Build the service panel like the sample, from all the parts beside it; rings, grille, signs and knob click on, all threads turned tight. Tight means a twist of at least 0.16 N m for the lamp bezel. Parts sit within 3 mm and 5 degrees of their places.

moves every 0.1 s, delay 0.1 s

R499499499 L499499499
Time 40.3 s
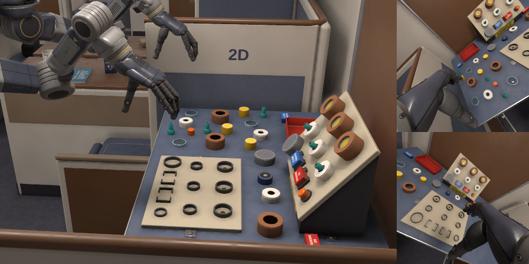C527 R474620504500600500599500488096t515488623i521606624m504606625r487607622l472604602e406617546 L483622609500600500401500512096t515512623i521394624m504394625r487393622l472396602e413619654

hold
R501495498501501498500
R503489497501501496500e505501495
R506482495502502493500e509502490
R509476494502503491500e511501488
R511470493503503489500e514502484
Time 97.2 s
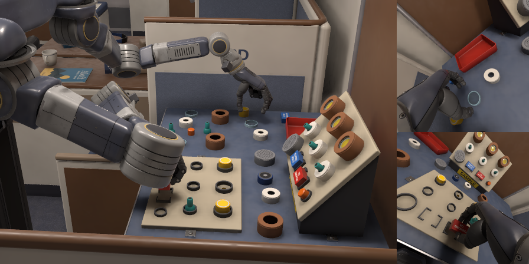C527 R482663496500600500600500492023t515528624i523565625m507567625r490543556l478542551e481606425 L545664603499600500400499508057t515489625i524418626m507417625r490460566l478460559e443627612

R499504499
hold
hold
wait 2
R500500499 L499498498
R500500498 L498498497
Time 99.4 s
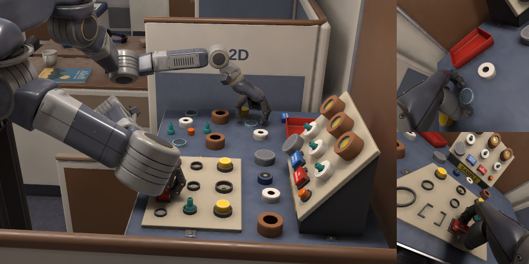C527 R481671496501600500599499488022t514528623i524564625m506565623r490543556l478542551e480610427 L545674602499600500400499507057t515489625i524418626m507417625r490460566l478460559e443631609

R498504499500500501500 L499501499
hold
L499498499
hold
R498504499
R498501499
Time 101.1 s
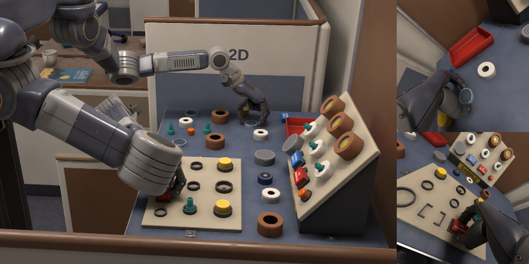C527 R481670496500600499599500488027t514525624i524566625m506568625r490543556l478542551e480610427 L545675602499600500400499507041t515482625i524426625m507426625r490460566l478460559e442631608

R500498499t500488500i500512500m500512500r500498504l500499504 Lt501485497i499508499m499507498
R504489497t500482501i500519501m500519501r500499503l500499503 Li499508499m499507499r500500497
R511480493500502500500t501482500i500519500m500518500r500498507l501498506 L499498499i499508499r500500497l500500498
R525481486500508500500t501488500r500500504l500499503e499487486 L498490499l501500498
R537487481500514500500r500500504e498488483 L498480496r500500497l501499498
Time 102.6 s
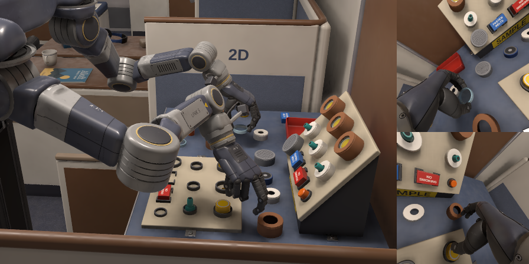C527 R530662473500600500568500426072t515503624i524590625m506590625r490540566l479539559e480604421 L532661563500600500400500507036t515479624i523427625m506428625r490458556l478458551e442635604

R531499484500509499500 L482499451e514507485
R521500489 L482500451e516506484
R510503494 L483500453e518505484
R502505498 L485499458e518503484
R498504500500500500500 L488499468
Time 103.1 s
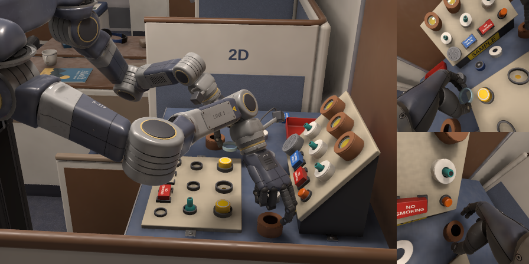C527 R543663466500600500559500419072t515503624i524590625m506590625r490540566l479539559e482602424 L523661537500600500400500507036t515479624i524427625m507428625r490457556l478458551e449639596

L492500479
L495503489
R499499500 L498506497
hold
hold
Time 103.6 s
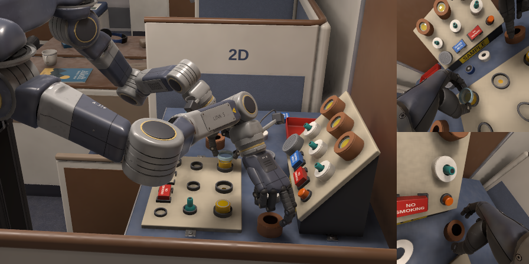C527 R543664466500600500559500419072t515503624i524590625m506590625r490540566l479539559e482603424 L520663529499600500400499507036t515479624i524427625m507428625r490457556l478458551e453641591

hold
hold
hold
L499500500
L499500501
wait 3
L498502499
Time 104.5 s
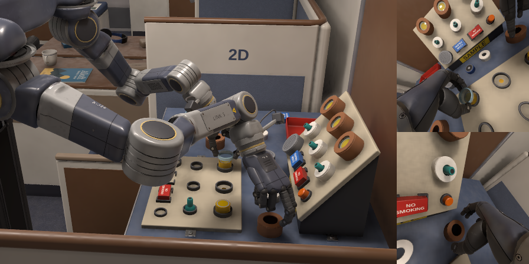C527 R543664466500600500559500419072t515503624i524590625m506590625r490540566l479539559e482603424 L520663529499600500400499507036t515479624i524427625m507428625r490457556l478458551e452641592

L498505499
L498508500
L499508500
L499507500
L499506500
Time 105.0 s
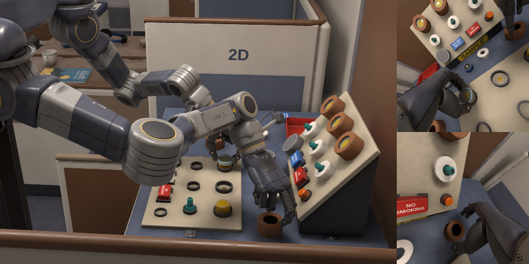C527 R543664466500600500559500419072t515503624i524590625m506590625r490540566l479539559e482603424 L520667529499600500400499508036t515479624i524427625m507428625r490457556l478458551e450642591

L499504500
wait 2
L499500500t501493499i500504499m500503499
L499499500t500501500i500501500m500501500
Lt500502500i500498500m500499500
Lt500502500i500497500m500497500
Lt500503500i500496500m500496500
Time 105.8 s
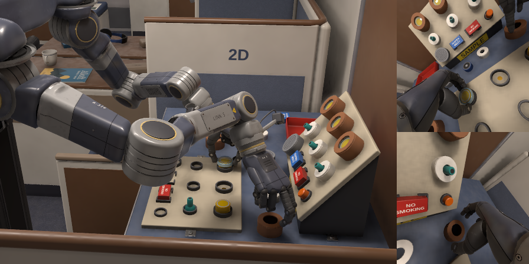C527 R543664466500600500559500419072t515503624i524590625m506590625r490540566l479539559e482603424 L520668529499600500400499508040t515481624i524426625m507427625r490457556l478458551e449643591

L499498501t500508500i500492500m500492500r500501502l500501501
L503491506t500508500i500493500m500492500r500503503l500501504
L509485514r500502506l500501503e508490509
L517487526r500501504l501501505e505488514
L524492538500499500500i500499500r500500503l500500503e500489516
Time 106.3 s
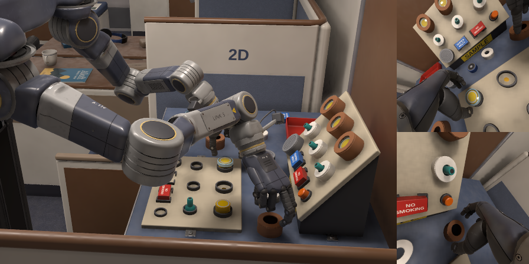C527 R543664466500600500559500419072t515503624i524590625m506590625r490540566l479539559e482603424 L523664534499600500400499508057t515489624i524418625m507417625r490460560l478460554e451641593

L527497543500498500500r500500502l500500503e498490515
L527499544r500500502l500500502e499490514
L527499544500498499500r500500502e501489512
L528499544500497499500r500500502e503488511
L528499544r500500502l501500501
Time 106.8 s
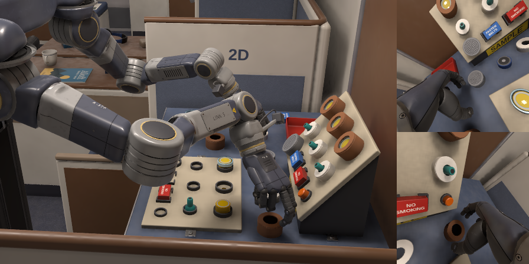C527 R543664466500600500559500419072t515503624i524590625m506590625r490540566l479539559e482603424 L538663557499600500400499504058t515490624i524417625m507417625r490460564l478460558e450635601

L528499543501498500500r500500502
L528499543501498500500l500501501
L527499542500498499500l500501501
L527499543500498499500e513484505
L527499543500498499500e517481504
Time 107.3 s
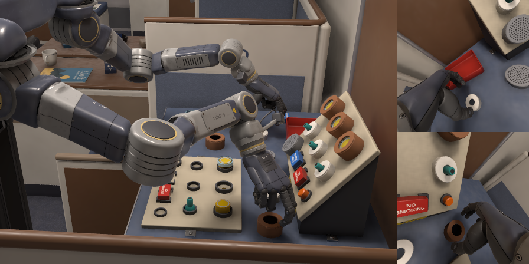C527 R543664466500600500559500419072t515503624i524590625m506590625r490540566l479539559e482603424 L554663582499600500400499501058t515490624i524417625m507417625r490460566l479461560e454628605

L528498543500498499500
L527499543501498499500
L526499540501498500500
L524499536
L518499528
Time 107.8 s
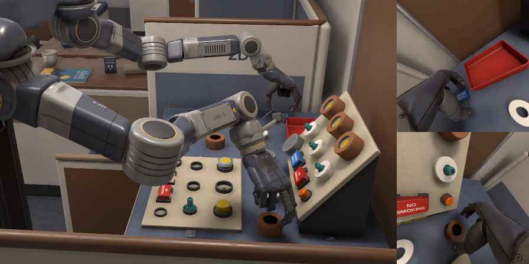C527 R543664467500600500559500419072t515503624i524590625m506590625r490540566l479539559e482603424 L570663605499600500400499497058t515490624i524417625m507417625r490460566l479461560e465618605

L511500519
L504502509
L500504502
L499503499
L498501498
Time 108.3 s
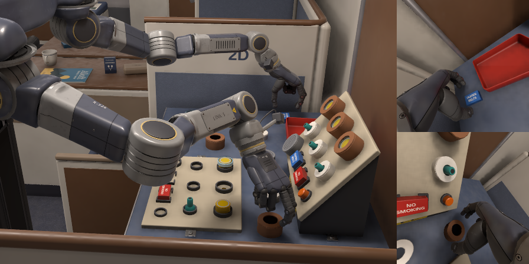C527 R543664466500600500559500419072t515503624i524590625m506590625r490540566l479539559e482603424 L575664613499600500400499497058t515490624i524417625m507417625r490460566l479461560e472613601

hold
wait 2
L499499499
L499503499t500492500i500509500m500508500
L499511498t500488500i500512500m500512500
L498517498t500488500i500512500m500512500
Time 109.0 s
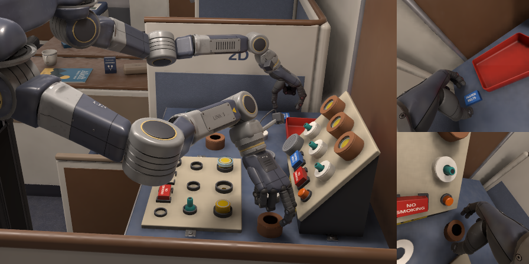C527 R543664466500600500559500419072t515503624i524590625m506590625r490540566l479539559e482603424 L575665612499600500400499497055t515489624i524418625m507418625r490460566l479461560e472613601

L498516499t500489500i500512500m500512500
L498512499t500490500i500505500m500505500
L498507499t500497500i500505500m500505500
L499503499i500501500m500501500
Lt501494498i499505499m499505499r500500499l500500499
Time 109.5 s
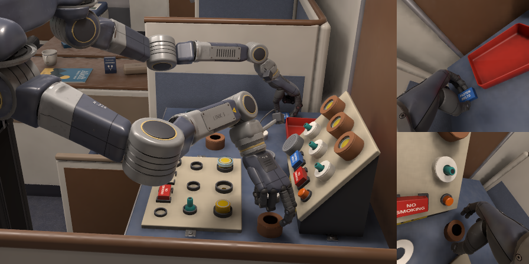C527 R543664466500600500559500419072t515503624i524590625m506590625r490540566l479539559e482603424 L575673612499600500400499497026t515474625i524433625m507433625r490460566l479461560e472616599

Lt502485496i499507498m499507498r500500497l501500497
L498499499t502480494i499509497m499509496
Lr500500497
Lt502481494i499510497m500510496r500500497l501500497
L498493499m500509497
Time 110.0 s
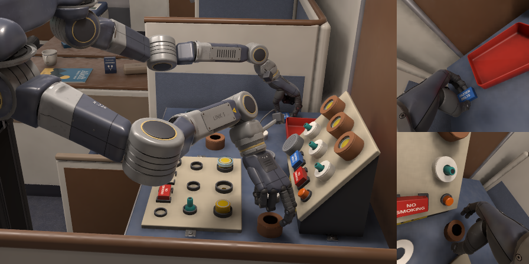C527 R543664466500600500559500419072t515503624i524590625m506590625r490540566l479539559e482603424 L575673612499600500400499497023t515473624i524435625m506434625r490460563l479461557e473616598

L497483498r500500497
L492473492r500500497l500500498e491496513
L483468482
L473473472
L465484465499501500500t501481495m499510497r500499498l500499498
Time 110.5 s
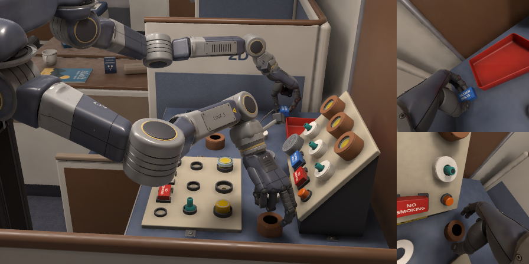C527 R543664467500600500559500419072t515503624i524590625m506590625r490540566l479539559e482603424 L572664609500600501400500497023t515473624i524435625m506434625r491460559l479461554e468616604

L461493461
L461497459500501500500e474519504
L461499458500502500500r499499499l500499499e476517501
L460500458e479517498
L460500458500502501500
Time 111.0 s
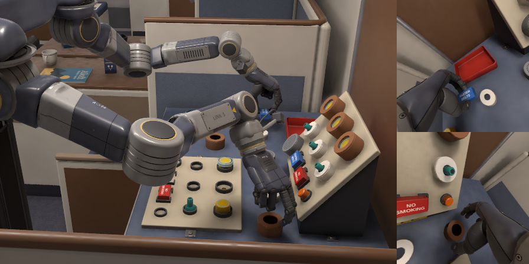C527 R543664466500600500559500419072t515503624i524590625m506590625r490540566l479539559e482603424 L552659588500600501400500499023t515473624i524436625m506435625r490459557l479460552e451626608

L460500459r500498499l500499499
L461499459500502501500
L461499458e487514492
L460500459500502501500e488513491
L460500459e489514489
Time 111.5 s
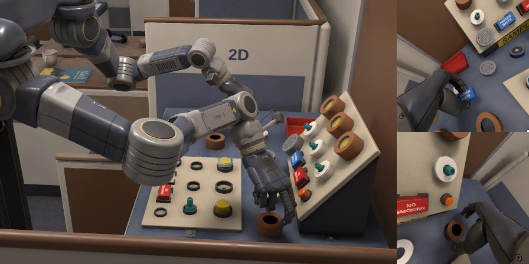C527 R543664466500600500559500419072t515503624i524590625m506590625r490540566l479539559e482603424 L530659566500600501400500502023t515473624i524436625m506435625r490457556l478458550e441636605

L461500459499502500500e491514487
L461500459e493513486
L461500460500501501500e497512486
L461500459500502501500e501510485
L461500459
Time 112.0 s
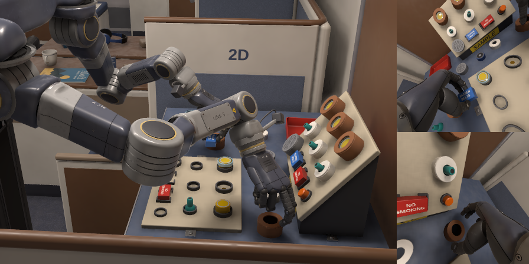C527 R543664466500600500559500419072t515503624i524590625m506590625r490540566l479539559e482603424 L509659544500600500400500505023t515473624i524436625m506435625r490457556l478458550e435643597

L461500459
L461501461500501500500
L463504462
L469508469500501501500
L479512479
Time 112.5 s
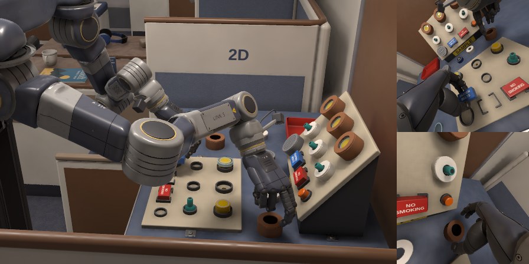C527 R543664466500600500559500419072t515503624i524590625m506590625r490540566l479539559e482603424 L489660522500600500400500507023t515473624i524436625m506435625r490457556l478458550e437649587

L489513489
L495511496
L498507500
L499503501
hold
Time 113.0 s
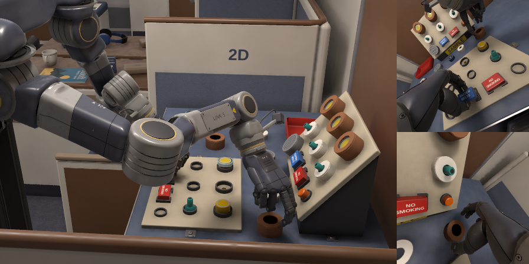C527 R543664466500600500559500419072t515503624i524590625m506590625r490540566l479539559e482603424 L483666516499600500400499507023t515473624i524436625m506435625r490457556l478458550e437650586

hold
R499501500 L500503500502498500500t501477492i498511497m500512495l500500501
R499504500 L501506501504496500500t503467486i497517494m500517492
R499506500 L500508500t503466486
R499507499 L499508500t503465486i497518494m499518492
